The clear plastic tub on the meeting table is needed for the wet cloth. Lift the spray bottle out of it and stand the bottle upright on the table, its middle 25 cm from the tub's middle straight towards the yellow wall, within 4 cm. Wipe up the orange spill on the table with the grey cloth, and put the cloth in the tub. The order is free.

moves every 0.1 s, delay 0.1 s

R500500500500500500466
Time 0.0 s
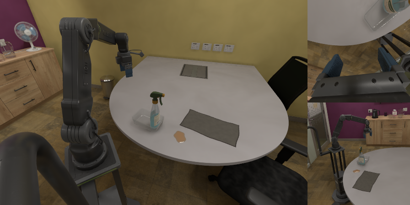C535 R458585449500600500547500412094

R505501497501504498500
R512503491502509495500
R521505484504515491500
R528507479504520488500
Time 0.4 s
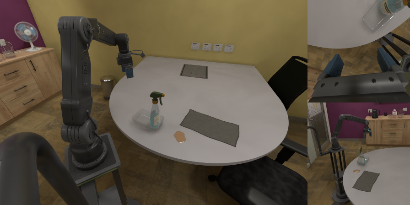C535 R461586446505600502539500408086

R533507476504523486500
R534507475503524484500
R533507474501525484500
R533507473500525484500
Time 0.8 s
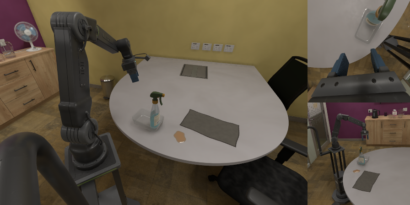C535 R474589436526597502507500400060

R533507473499524484500
R532507474497523485500
R527506477497520488500
R520504483497515491500
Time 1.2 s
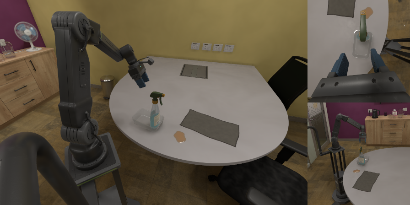C535 R488592425544589487473500404060

R512502489498510494500
R505501495
R502500498
hold
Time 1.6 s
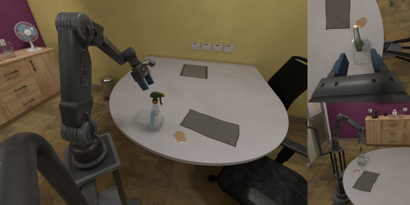C535 R492593422549585480462500408060

hold
R501501499
R507506496
R515511492499501499500
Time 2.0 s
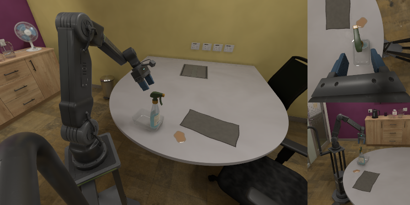C535 R493593421549585480462500407060

R519518491
R519523491500500500484
R515523493
R511518495
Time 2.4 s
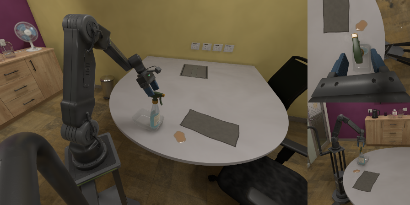C535 R501601417549585479461500408060

R506511497
hold
hold
R500499500500500500460
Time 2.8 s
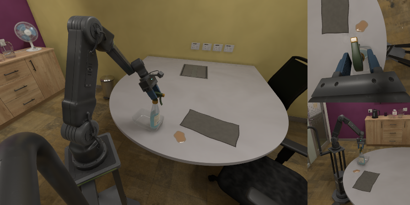C535 R503605417549585479462500408044

R500499500500500500460
R500500500500500500465
hold
hold
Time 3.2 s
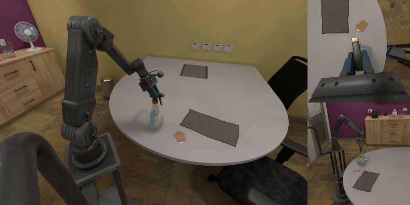C535 R503605417549585479462500408020

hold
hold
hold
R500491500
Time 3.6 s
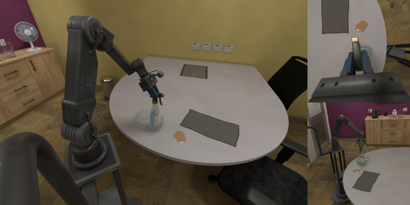C535 R503605417549585479462500408019

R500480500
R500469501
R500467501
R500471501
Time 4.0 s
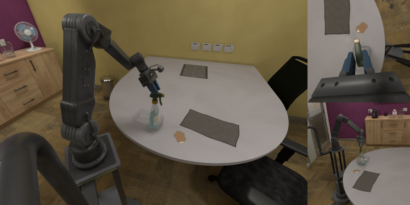C535 R503596417549585479462500408022

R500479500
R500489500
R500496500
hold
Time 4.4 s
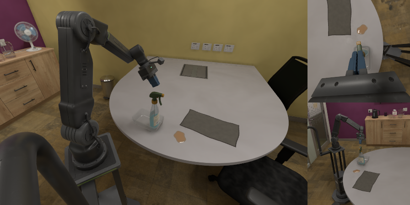C535 R503589417549585479462500408000

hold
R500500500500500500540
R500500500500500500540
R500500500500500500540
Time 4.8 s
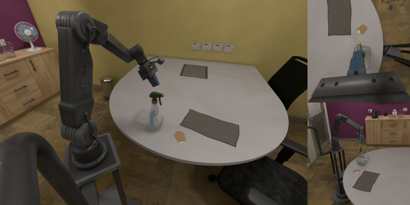C535 R503589417549585479462500408000

R500500500500500500540
R500500500500500500540
R500500500500500500540
R500500500500500500536
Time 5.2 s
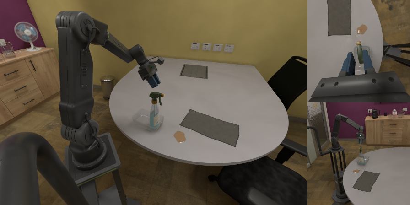C535 R503589417549585479462500408028

hold
hold
hold
hold
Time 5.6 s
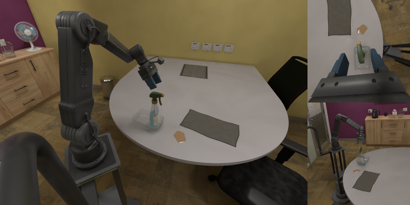C535 R503589417549585479462500408060

R500507500
R500517500
R499526500
R499530499500500500484
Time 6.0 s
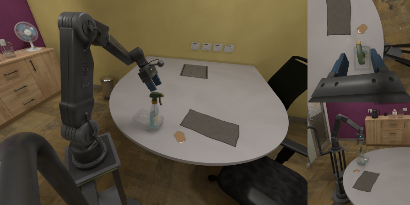C535 R503593417549585479462500408060

R499529499
R500524499
R500515500
hold
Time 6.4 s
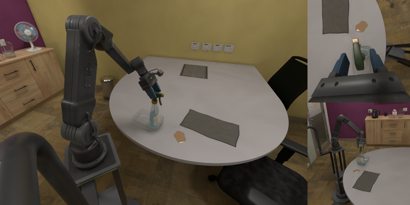C535 R502604416549585479461500408052

R500501500
R500500500500500500460
R500500500500500500460
R500500500500500500465
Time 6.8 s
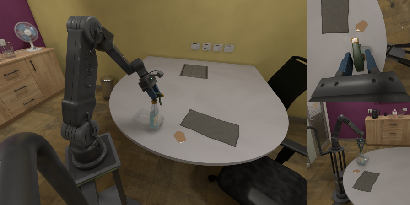C535 R503605416549585479462500408030

hold
hold
hold
hold
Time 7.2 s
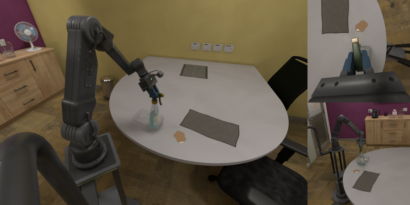C535 R502605416549585479462500408019

hold
R500490500
R500480500501499500500
R500469501
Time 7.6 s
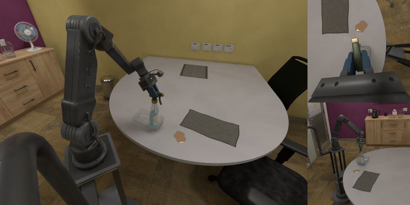C535 R502604416549585479461499408019

R499466500
R499469500
R500477500
R500488501
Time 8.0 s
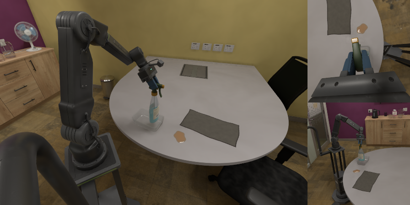C535 R502590416549585480462500407019

hold
R500499500
hold
hold
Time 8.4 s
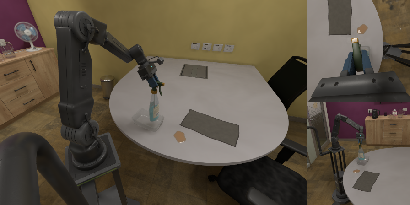C535 R502588416549585481462501407019

R502496512500497500500
R504493526499494500500
R505491540500490500500
R506491548500487500500
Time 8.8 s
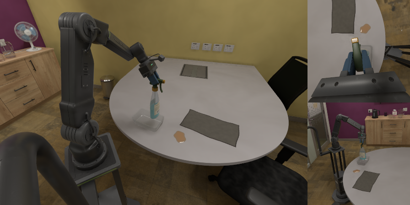C535 R503586423550585482468499405019

R507494553500486500500
R507498554500486500500
R507502555501486500500
R507505555501485500500
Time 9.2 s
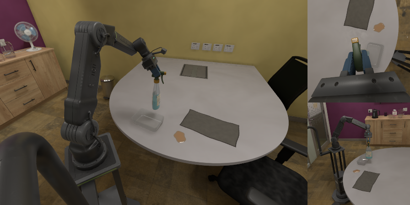C535 R506585442552585491484499401019

R507507555501485499500
R507508555501485499500
R507510554500486500500
R506514552500486500500
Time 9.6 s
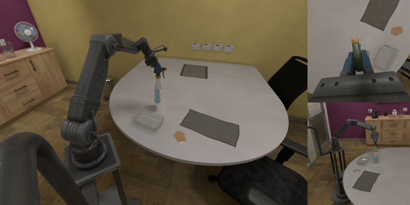C535 R509588468553585504508500400019

R505523543501488500500
R504531530501492500500
R502532516500496500500
R501526506
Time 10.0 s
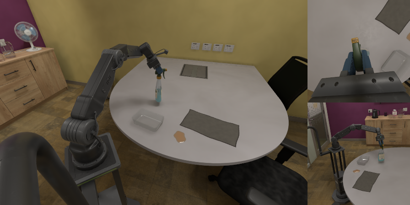C535 R511599484551585511522500402019

R500518500
R500513499
hold
hold
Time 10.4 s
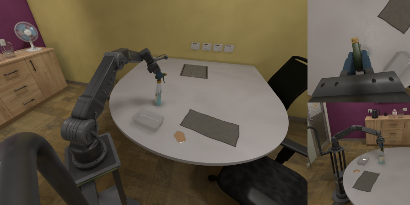C535 R511606484551585512522500403019

R500502500500500500527
hold
hold
hold
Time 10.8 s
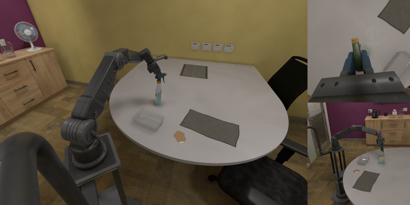C535 R511606485551585512522500403019

hold
hold
hold
hold
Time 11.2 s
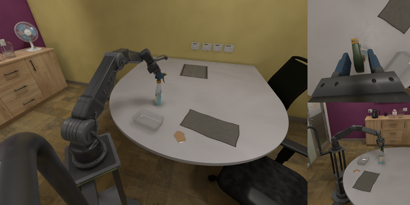C535 R511606484551585512522500403046

hold
hold
R493489498500500500540
R489478495500499500540
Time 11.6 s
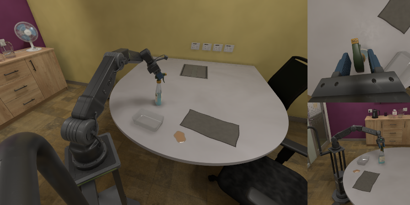C535 R511606484551585512522500403046

R497471487500496499540
R511471479500493499540
R527478473500490499540
R538488470500488500540
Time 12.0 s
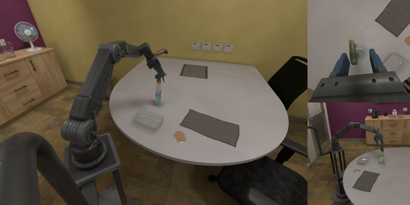C535 R510596479552584515528500404054

R544494469500488500500
R544494470500488500500
R543497470500488499500
R543501469501488499500
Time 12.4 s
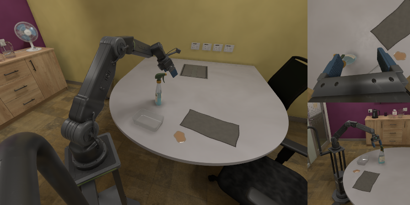C535 R530592466548584525546500411094

R543507470501488500500
R542513471500489500500
R540521473500489499500
R537527474500489499500
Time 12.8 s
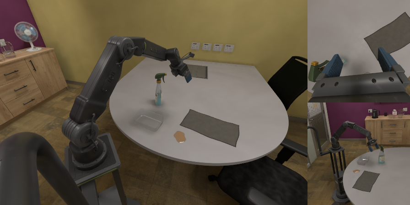C535 R547595453543584533560500420094

R535533475500490499500
R533536477500491499500
R531538478500491500500
R531538478500491500500
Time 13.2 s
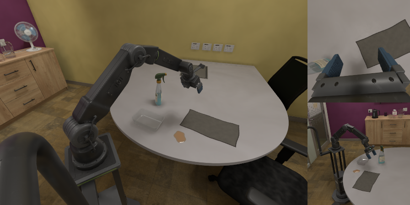C535 R560608444540583539570500428094

R531538478500492499500
R530538478500492499500
R530539478500491500500
R529540479500492500500
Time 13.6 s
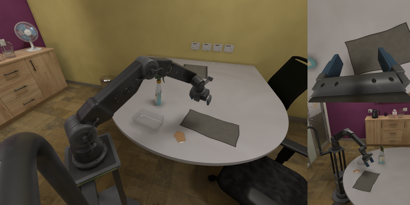C535 R575625434534583544579500439094

R527542480500493500500
R524544482500494499500
R522545484500496499500
R518544487500498500500
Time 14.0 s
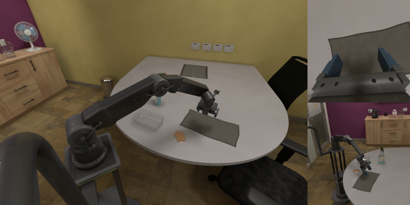C535 R586643426530583547585500447094

R513537490500499500500
R508527493
R504514496
hold
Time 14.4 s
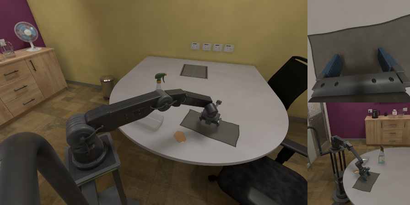C535 R591657423529583548585500448094

hold
hold
R500501500
R500503500
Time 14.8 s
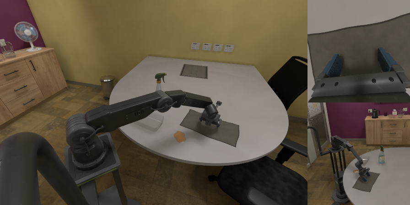C535 R591658422529583548585500448094

R500504500
R500505500
R500505500
R500505500
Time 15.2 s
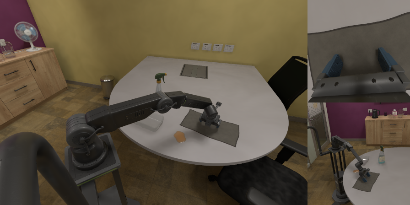C535 R591659422529583548585500448094

R500504500
R500505500
R500504500500500500490
R500505500500500500490
